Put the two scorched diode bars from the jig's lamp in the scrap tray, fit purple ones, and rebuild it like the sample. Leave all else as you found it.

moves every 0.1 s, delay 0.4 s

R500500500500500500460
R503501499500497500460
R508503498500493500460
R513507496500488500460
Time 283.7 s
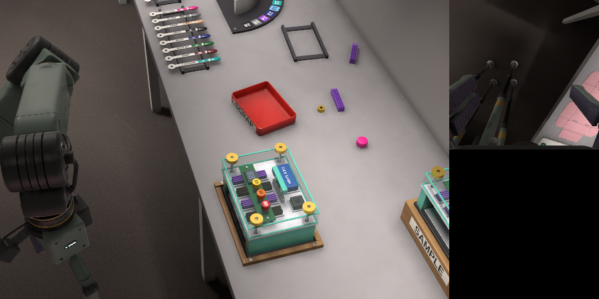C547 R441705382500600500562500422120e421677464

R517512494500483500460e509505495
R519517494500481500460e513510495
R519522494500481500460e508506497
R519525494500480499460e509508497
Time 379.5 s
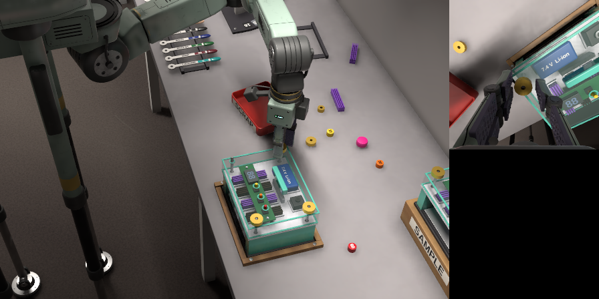C547 R529752492500600500457500410033e507705579

R500500500500499500484
hold
R500500500500500500500
hold
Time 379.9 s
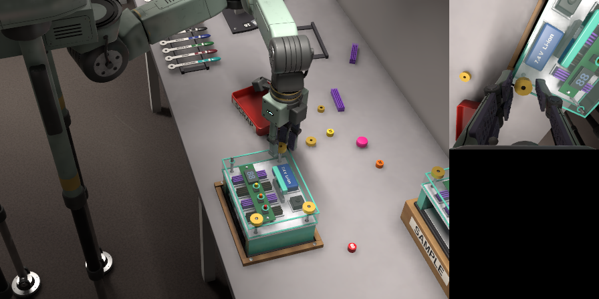C547 R529752492500600500426500433033e508707579

hold
hold
hold
R500500500500500500490
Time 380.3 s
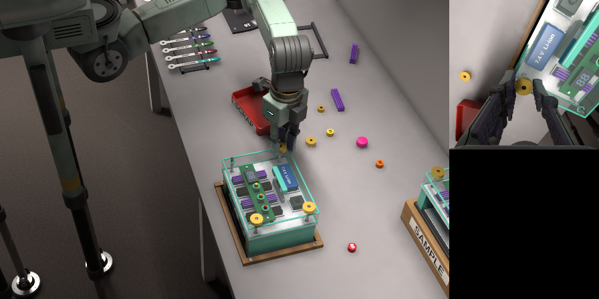C547 R529752492500600500426500432024e508707579

R500500500500488500500
R500500499500467500500
R500500499500452500500
R500500499500447500500
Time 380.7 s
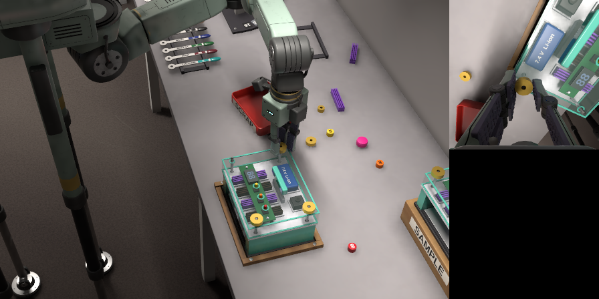C547 R529752492500600500426500432023e508707579

R500500499500447500500
R500500499500445500500
R500500499500446500500
R500500499500446500500
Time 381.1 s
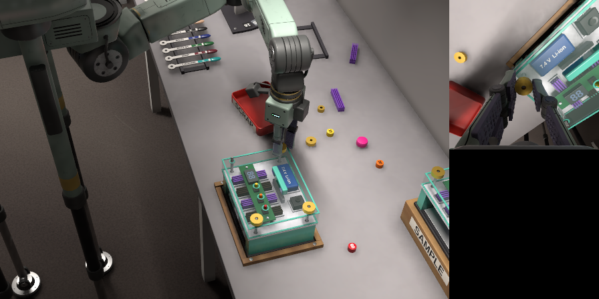C547 R529752492500600500460500408023e507704579

R500500499500446500500e496488499
R500500499500445500500e499497500
R500500500500446500500
R500500499500446500500e499499501
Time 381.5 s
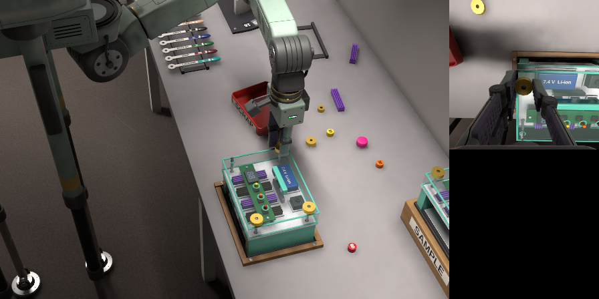C547 R529752492500600500538500407023e505698579

R500500499500446500500e500501501
R500500499499446500500e500501501
R500500500499446500500e500502501
R500500500500446500500e499499501
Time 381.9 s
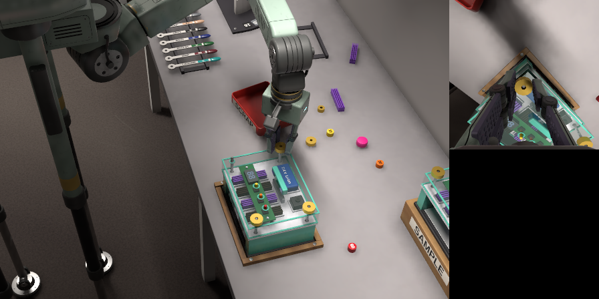C547 R529752492500600500593500462023e503694579

R500500500500446500500e501503500
R500500499500445500500e500500500
R500500499500446500500e499497500
R500500499500446499500e500500500
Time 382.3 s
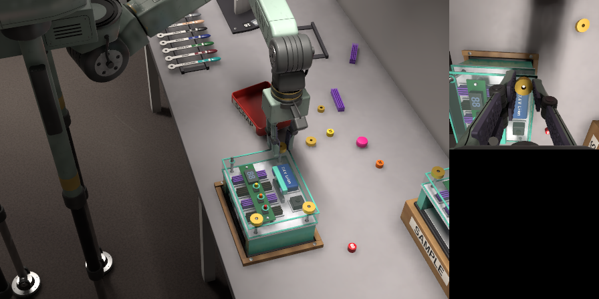C547 R529752493500600500591500540023e503694579

R500500499500447499500e499498500
R500500499500447500500e501502500
R500500499500445500500e500499500
R500500499500445500500e502504500
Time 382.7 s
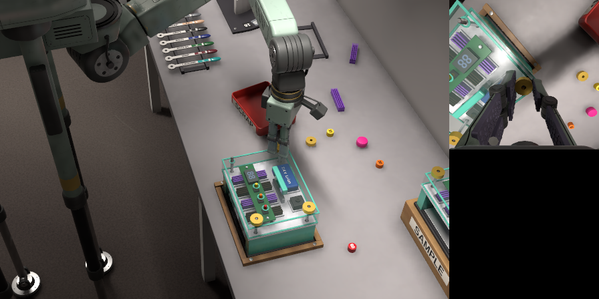C547 R529752493499600500544500590023e503694579

R500500499500446500500e501502500
R500500499500447500500
R500500499500458500500
R500500499500479500500
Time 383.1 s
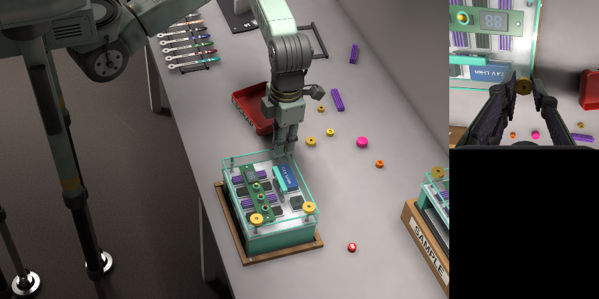C547 R529752493500600500457500590023e503694579

hold
hold
R500500499500500500510
hold
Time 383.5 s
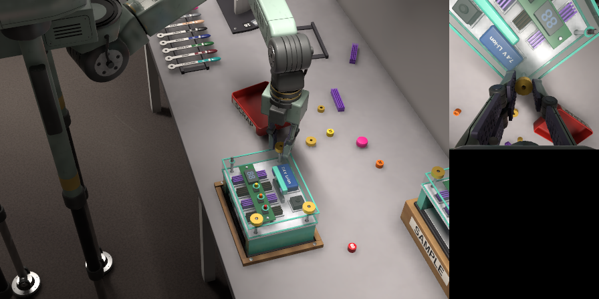C547 R529752493500600500407500538023e502692579

hold
R500500501500501500500
R500500501500504500500
R500500501500522500500
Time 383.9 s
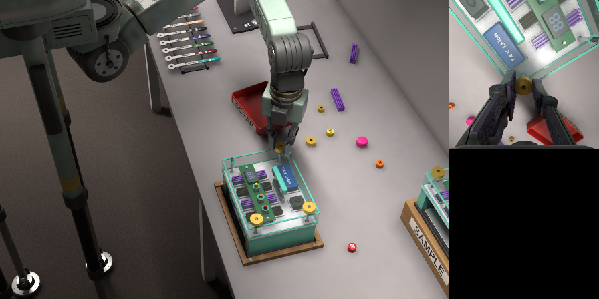C547 R529752493500600500405500533024e502691579

R500500500500542500500e506516501
R501500500500552500500
R501500500500554500500
R500500500500554500500
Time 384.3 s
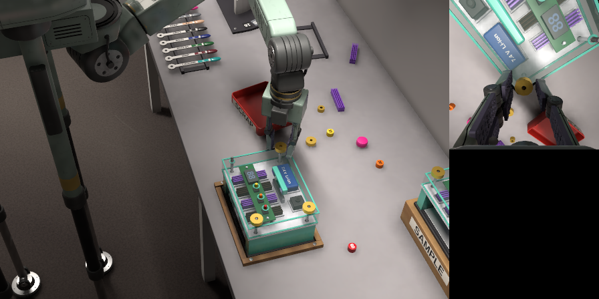C547 R529752492500600500406500535033e502691579

R500500500500554500500e506518500
R500500500500554500500
R500500500500554500500
R500501500500554500500
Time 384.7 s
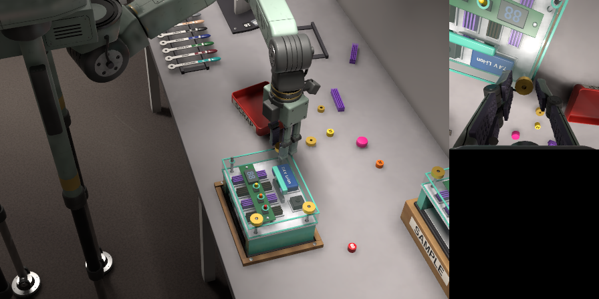C547 R529752493500600500451500587033e505698579

R501500500500553500500e500498499
R501500500500554500500
R500500500500553499500e500502501
R500500499500554500500e499496500
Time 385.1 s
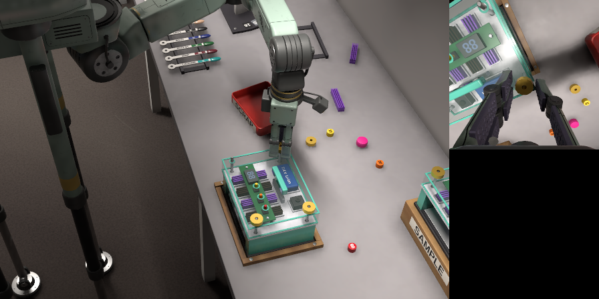C547 R529752493500600500529500596033e507705579

R500500500500554500500
R500500500500554500500
R500500500500554500500e500499499
R500500500500553500500e499495499
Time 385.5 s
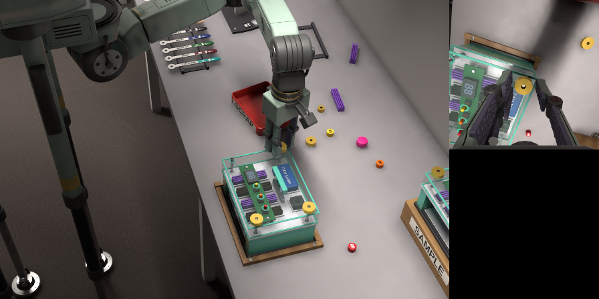C547 R529752493500600500583500556033e507706579

R500500500500554500500
R500500499500554500500e499497501
R500500500500555500500
R499500500500554500500e501502499
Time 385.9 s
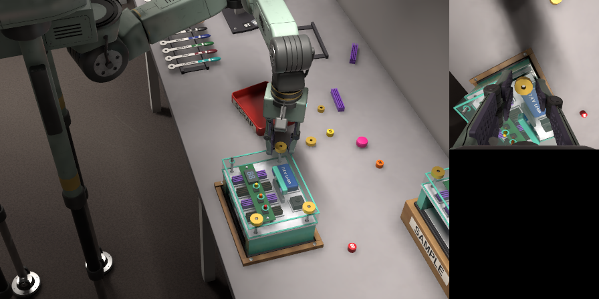C547 R529752492500600500595500470033e507706579

R499500500500554500500e499496500
R500500500500555500500e499495499
R500500500500554500500
R500500500500554500500e500502501
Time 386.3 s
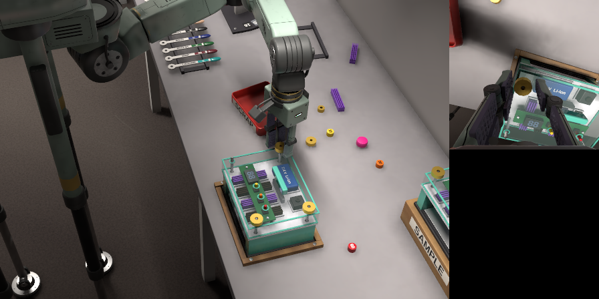C547 R529752492500600500544500410033e507705579

R500500500500551500500e498495502
R499500500500533500500
hold
hold
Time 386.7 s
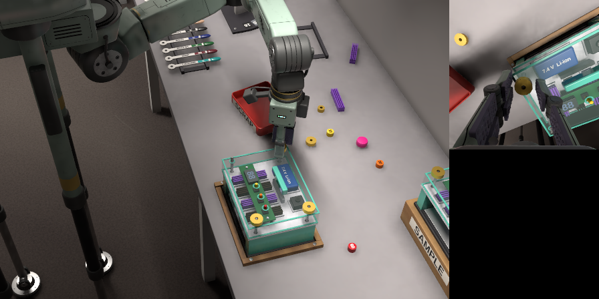C547 R529752492500600500467500405033e507706579

R500500500500500500484
hold
hold
hold
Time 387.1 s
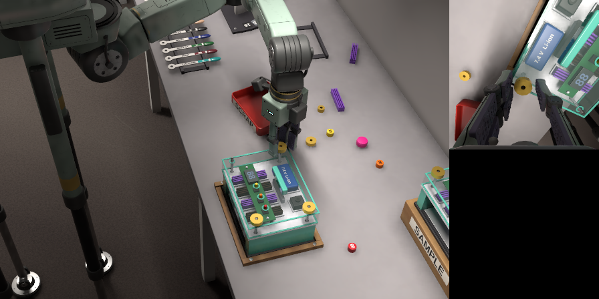C547 R529752492500600500427500432033e507705579

R500500500
hold
hold
R500500500500500500490
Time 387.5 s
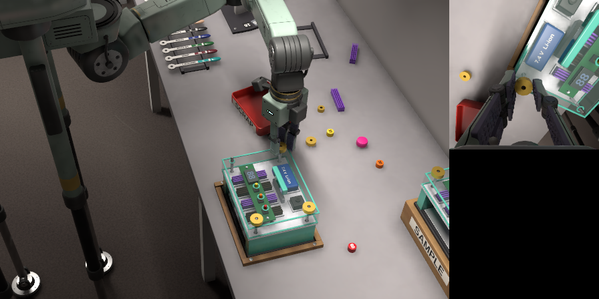C547 R529752492500600500427500432024e507705579

R500500500500496500500
R500499500500477500500
R500499500500456500500
R500499500500445500500
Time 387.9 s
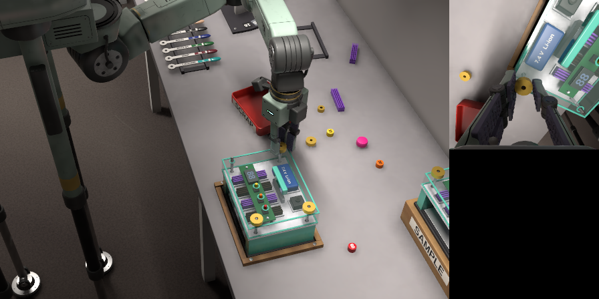C547 R529752492500600500427500432023e507705579

R500499500500444500500
R500499500500444500500
R500499500500443500500
R500499500500444500500e496489499
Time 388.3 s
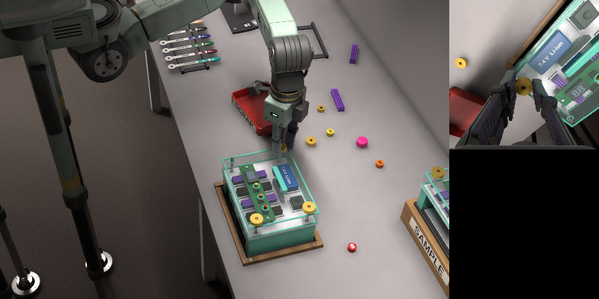C547 R529752492500600500452500412023e506702579

R500499500500444500500e498495500
R500499500500445500500e499497500
R500499500500444500500e501502500
R500499500500443500500
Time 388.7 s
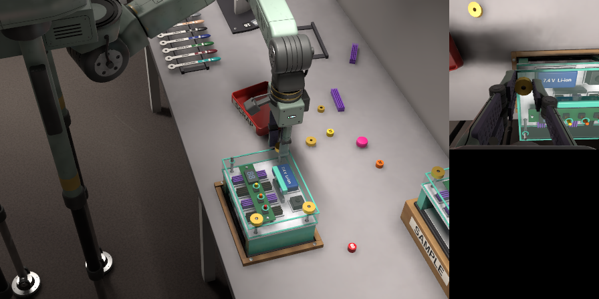C547 R529752492500600500533500406023e504695579

R500499500500444500500e501502500
R500499500500444500500e500501501
R500499500500444500500e500502502
R500499500500444500500e500501500
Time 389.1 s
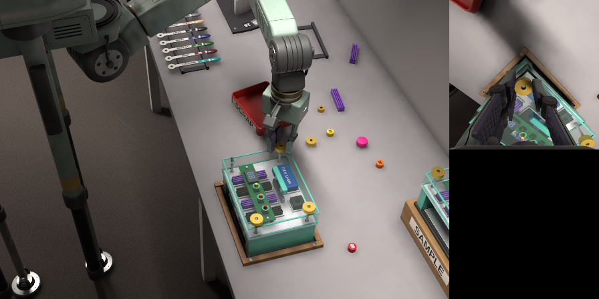C547 R529752493500600500592500461023e504694579

R500499500500445500500e499498500
R500499500500444500500e500501501
R500499500500444500500
R500499500500444500500e501502500
